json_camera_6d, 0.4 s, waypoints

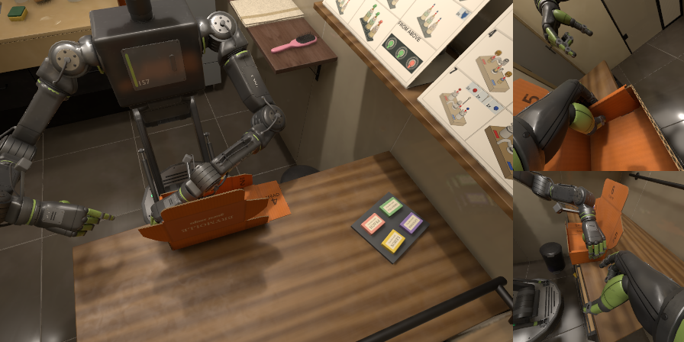R -436 115 861, 16 17 97, 96 19 -19, 58, tips 15 -3 124, 15 97 125, 6 43 74, -10 40 66, -21 39 60. L -271 157 954, -19 67 72, 89 -19 41, 5, tips 13 -32 123, 18 -51 124, 4 -53 125, -12 -57 121, -28 -66 109. Base. Camera 1734, 3 -59 -81
{"right": {"position": [-0.436, 0.115, 0.861], "rotation": [0.218, -0.967, 0.136, 0.963, 0.190, -0.192], "gripper": 0.058, "thumb": [0.015, -0.003, 0.124], "index": [0.015, 0.097, 0.125], "middle": [0.006, 0.043, 0.074], "ring": [-0.010, 0.040, 0.066], "little": [-0.021, 0.039, 0.060]}, "left": {"position": [-0.271, 0.157, 0.954], "rotation": [-0.410, -0.721, 0.560, 0.892, -0.188, 0.411], "gripper": 0.005, "thumb": [0.013, -0.032, 0.123], "index": [0.018, -0.051, 0.124], "middle": [0.004, -0.053, 0.125], "ring": [-0.012, -0.057, 0.121], "little": [-0.028, -0.066, 0.109]}, "base": [0.000, 0.000, 0.000]}

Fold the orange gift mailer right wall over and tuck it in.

{"right": {"position": [-0.436, 0.115, 0.861], "rotation": [0.218, -0.967, 0.136, 0.963, 0.190, -0.192], "gripper": 0.058, "thumb": [0.015, -0.003, 0.125], "index": [0.015, 0.097, 0.126], "middle": [0.006, 0.044, 0.075], "ring": [-0.010, 0.041, 0.066], "little": [-0.022, 0.039, 0.059]}, "left": {"position": [-0.268, 0.156, 0.953], "rotation": [-0.393, -0.749, 0.534, 0.909, -0.227, 0.350], "gripper": 0.024, "thumb": [0.014, -0.023, 0.123], "index": [0.019, -0.067, 0.125], "middle": [0.004, -0.068, 0.125], "ring": [-0.012, -0.066, 0.122], "little": [-0.028, -0.074, 0.109]}, "base": [0.000, 0.000, 0.000]}
